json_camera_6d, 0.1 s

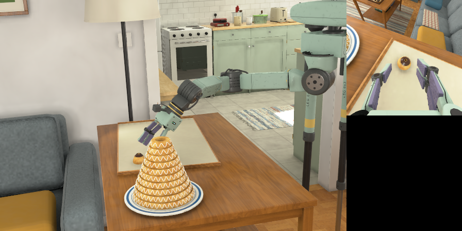R -91 106 1512, -61 79 4, -46 -40 79, 61. Base. Camera 614, -5 -96 -29
{"arm": {"position": [-0.091, 0.106, 1.512], "rotation": [-0.640, -0.463, -0.613, -0.462, -0.405, 0.789], "gripper": 0.061}, "base": [0.000, 0.000, 0.000]}

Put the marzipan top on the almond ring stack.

{"arm": {"position": [-0.099, 0.116, 1.512], "rotation": [-0.640, -0.463, -0.613, -0.462, -0.405, 0.789], "gripper": 0.061}, "base": [0.000, 0.000, 0.000]}
